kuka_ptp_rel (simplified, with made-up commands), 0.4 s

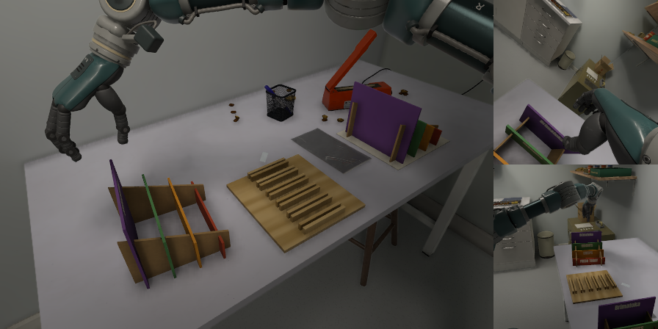R joints 111 22 -123 53 -31 55 131, 706 -64 270, 2 4 -100, 47 88 4, 59, tips 15 10 124, 21 84 126, 4 84 125, -12 84 122, -28 86 109. Torso joints 629. Base. Camera 293 201 544, 37 -70 -61, -89 -45 -4

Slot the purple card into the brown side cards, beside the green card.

PTP_REL {A1 0.12, A2 -0.11, A3 0.04, A4 -0.13, A5 0.01, A6 0.15, A7 0.10}
GRIP(59.8)
